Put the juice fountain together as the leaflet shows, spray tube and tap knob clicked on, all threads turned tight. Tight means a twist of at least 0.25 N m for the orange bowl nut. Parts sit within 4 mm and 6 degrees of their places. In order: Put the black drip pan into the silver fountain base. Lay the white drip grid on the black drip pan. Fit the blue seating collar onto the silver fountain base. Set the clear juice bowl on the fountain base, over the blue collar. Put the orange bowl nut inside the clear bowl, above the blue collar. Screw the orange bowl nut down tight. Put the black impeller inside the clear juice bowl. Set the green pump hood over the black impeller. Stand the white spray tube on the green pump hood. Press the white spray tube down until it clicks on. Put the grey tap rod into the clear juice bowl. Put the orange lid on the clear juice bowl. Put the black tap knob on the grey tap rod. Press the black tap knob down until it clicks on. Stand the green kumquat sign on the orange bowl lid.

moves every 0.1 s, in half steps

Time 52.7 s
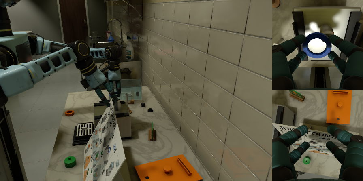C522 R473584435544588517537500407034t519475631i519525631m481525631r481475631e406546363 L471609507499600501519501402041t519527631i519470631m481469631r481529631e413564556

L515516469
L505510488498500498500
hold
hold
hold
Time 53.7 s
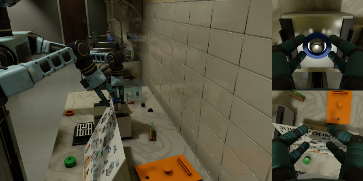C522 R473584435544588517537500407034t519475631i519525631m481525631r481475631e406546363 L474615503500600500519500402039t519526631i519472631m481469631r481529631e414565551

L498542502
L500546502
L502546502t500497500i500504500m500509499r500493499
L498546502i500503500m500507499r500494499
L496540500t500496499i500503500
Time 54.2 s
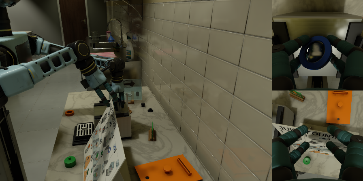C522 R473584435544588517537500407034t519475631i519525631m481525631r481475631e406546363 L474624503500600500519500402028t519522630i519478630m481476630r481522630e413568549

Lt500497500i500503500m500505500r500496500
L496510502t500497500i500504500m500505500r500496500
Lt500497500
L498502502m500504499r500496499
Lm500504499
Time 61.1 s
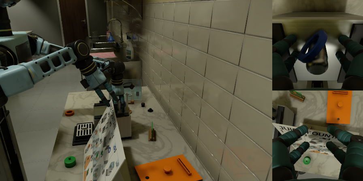C522 R473584435544588517537500407034t519475631i519525631m481525631r481475631e406546363 L474627503500600500519500402075t519545631i519454631m481454631r481546631e412569549

hold
L498480502
L498460502
L498438502
L496426502
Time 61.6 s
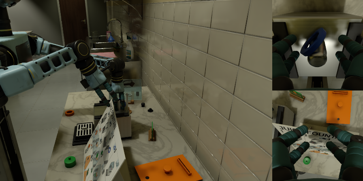C522 R473584435544588517537500407034t519475631i519525631m481525631r481475631e406546363 L474622503501600500519500402075t519545631i519454631m481454631r481546631e413567550

L498428502500494502500
L499440506500488502500
L505462509497476506500
L509482513495466508500
L510494515493458507500
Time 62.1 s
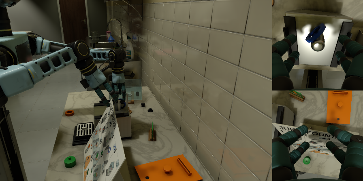C522 R473584435544588517537500407034t519475631i519525631m481525631r481475631e406546363 L475611504499600499528500404075t519545631i519454631m481454631r481546631e414562550

L510498517493456507500
L510500517493454507500
L510500517495454510500
L510498517495454510500
L510498517495454510500
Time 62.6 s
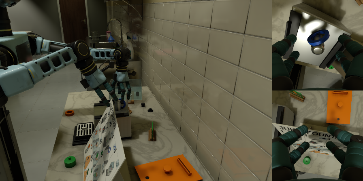C522 R473584435544588517537500407034t519475631i519525631m481525631r481475631e406546363 L478611507493600493560499420075t519545631i519454631m481454631r481546631e415562549

L510500517493454507500
L510500517493456507500
L506500515495462508500
L505500513497470506500
L501498506498482504500
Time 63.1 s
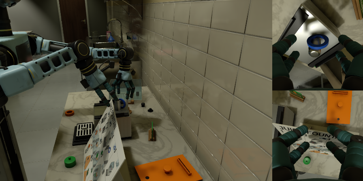C522 R473584435544588517537500407034t519475631i519525631m481525631r481475631e406546363 L480611510490599487581500441075t519545631i519454631m481454631r481546631e415561548

L500498504
L498498502500496500500
hold
hold
hold
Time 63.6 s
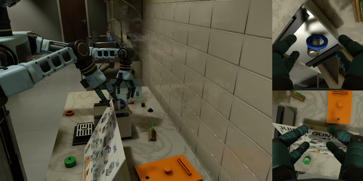C522 R473584435544588517537500407034t519475631i519525631m481525631r481475631e406546363 L481611510490599486583500445075t519545631i519454631m481454631r481546631e415561548

L496514502
L496530504
L496544504
L496548504
L496546502
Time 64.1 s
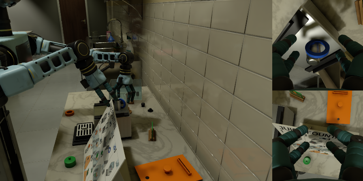C522 R473584435544588517537500407034t519475631i519525631m481525631r481475631e406546363 L481618510490598486583501444075t519545631i519454631m481454631r481546631e415563547

L496542502498498498500
L496528502
hold
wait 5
L496498502
hold
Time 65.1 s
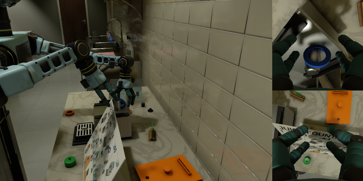C522 R473584435544588517537500407034t519475631i519525631m481525631r481475631e406546363 L481623510491598485584499445075t519545631i519454631m481454631r481546631e414566547

hold
Lm500508500r500492500
Lm500519500r500480500
Lm500517501r500482500
Lm500515501r500484500
Lm500514500r500484499
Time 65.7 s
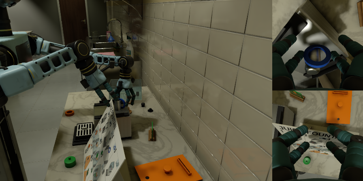C522 R473584435544588517537500407034t519475631i519525631m481525631r481475631e406546363 L480623510491598485584499445075t519545631i519454631m481465633r481534632e414566547

Lm500516499r500484499
hold
L496500502
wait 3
L498482504
L497462506502502500500
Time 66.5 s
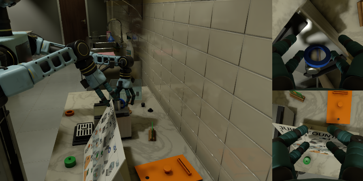C522 R473584435544588517537500407034t519475631i519525631m481525631r481475631e406546363 L480622510491598485584499445075t519545631i519454631m481465633r481533633e414565547

L498434504504506496500
L498414502509514493500
L494412497511524487500e505472511
L492424495514534481500
L491448491515542473500
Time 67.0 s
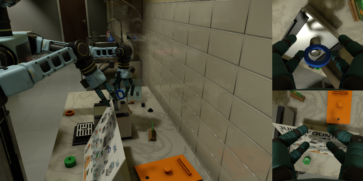C522 R473584435544588517537500407034t519475631i519525631m481525631r481475631e406546363 L480607510496600492576498436075t519545631i519454631m481465633r481533633e415560551

L489470489513546469500
L487486489514550465500
L485494488512552465500
L485494488512552465500
L487496489512552465500
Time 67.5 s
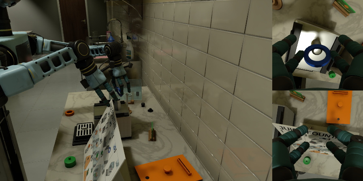C522 R473584435544588517537500407034t519475631i519525631m481525631r481475631e406546363 L479603508517599499551491414075t519545631i519454631m481465633r481533633e412562559

L487496489512552465500
L487496491512552463500
L487496491512552463500
L487496491510552463500
L485496490508550463500
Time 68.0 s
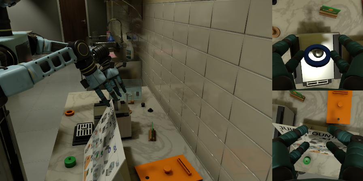C522 R473584435544588517537500407034t519475631i519525631m481525631r481475631e406546363 L478602506544590496509491401075t519546631i519454631m481465633r481533633e408563569

L487498493506550462500
L486502495502550460500
L486506497496548459500
L486508499490548459500
L486510501486546458500
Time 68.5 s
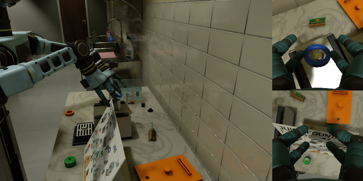C522 R473584435544588517537500407034t519475631i519525631m481525631r481475631e406546363 L476603504563574478472495404075t519546631i519454631m481465633r481533633e399566580

L486512503482546458500
L485516505478544458500
L485518505476544457500
L487518507474542457500
L487518507474542459500
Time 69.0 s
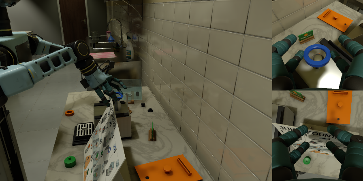C522 R473583435544588517537500407034t519475631i519525631m481525631r481475631e406546363 L474605503570548447441496419075t519546631i519454631m481465633r481533633e386571591

L489518505474540461500
L491512505477534467500
L493508505483526474500
hold
hold
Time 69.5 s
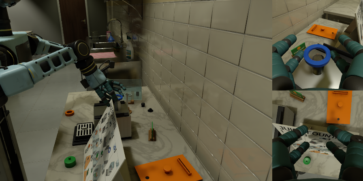C522 R473584435544588517537500407034t519475631i519525631m481525631r481475631e406546363 L472608504563524427424500435075t519546631i519454631m481465633r481533633e383570593

L496500500498502498500
hold
hold
L498498500
hold
hold
L498498500
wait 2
L498502500
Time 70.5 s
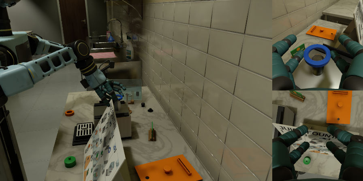C522 R473584435544588517537500407034t519475631i519525631m481525631r481475631e406546363 L472608504563523426424500435075t519546631i519454631m481465633r481533633e384570593

L498506500
L496510500498500498500
L496514500
L498516500
L498518502500500500500
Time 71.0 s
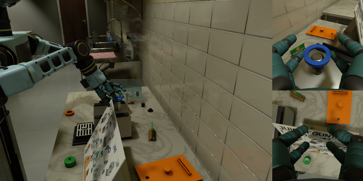C522 R473584435544588517537500407034t519475631i519525631m481525631r481475631e406546363 L472610503563522426424500435075t519546631i519454631m481465633r481533633e383572592

L498522502
L498524500
L498524500504500502500
L498526500506500505500
L498526498509500509500
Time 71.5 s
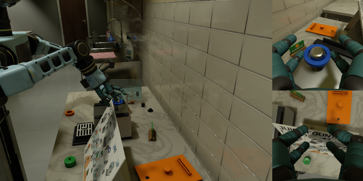C522 R473584435544588517537500407034t519475631i519525631m481525631r481475631e406546363 L472615503563524426424500435075t519546631i519454631m481465633r481533633e384573591

L500526498513500511500
L500526496515500512500
L500526498515500512500
L500522498513500511500
L500516500511500509500
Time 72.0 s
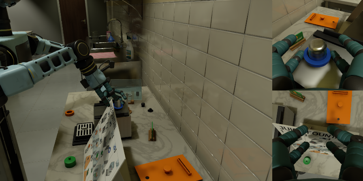C522 R473584435544588517537500407034t519475631i519525631m481525631r481475631e406546363 L473621503560536429424500436075t519546631i519454631m481465633r481533633e388569590

L500510498509500507500
L500508498
hold
L498502500
hold
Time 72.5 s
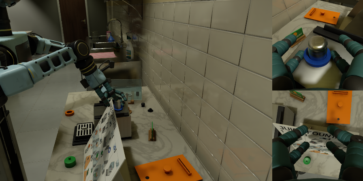C522 R473583435544588517537500407034t519475631i519525631m481525631r481475631e406546363 L473623503559540430424500436075t519546631i519454631m481466633r481534633e390567589

hold
Lm500508499r500492499
Lm500501500r500501500
Lt500502500i500498500m500498500r500502500
Lt500504500i500496500m500496500r500504500
